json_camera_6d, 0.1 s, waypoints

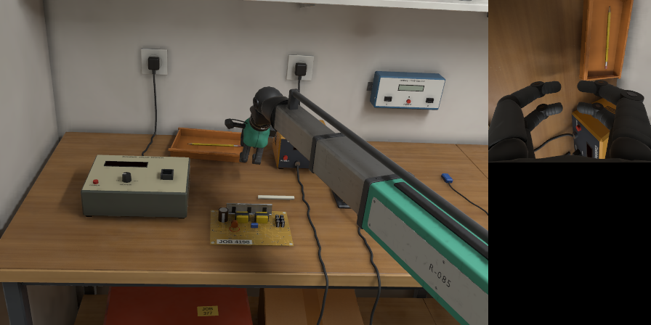R 12 -31 1537, -20 50 84, 4 -85 52, 21, tips 18 -19 130, 18 18 130, -18 19 130, -18 -19 130. Camera 756, 6 -89 -46
{"arm": {"position": [0.012, -0.031, 1.537], "rotation": [-0.979, -0.137, -0.151, 0.039, -0.853, 0.521], "gripper": 0.021, "thumb": [0.018, -0.019, 0.130], "index": [0.018, 0.018, 0.130], "middle": [-0.018, 0.019, 0.130], "ring": [-0.018, -0.019, 0.130]}}

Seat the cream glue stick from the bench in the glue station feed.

{"arm": {"position": [0.045, 0.015, 1.488], "rotation": [-0.985, -0.119, -0.128, 0.013, -0.778, 0.628], "gripper": 0.021, "thumb": [0.018, -0.018, 0.130], "index": [0.018, 0.019, 0.130], "middle": [-0.018, 0.019, 0.130], "ring": [-0.018, -0.018, 0.130]}}
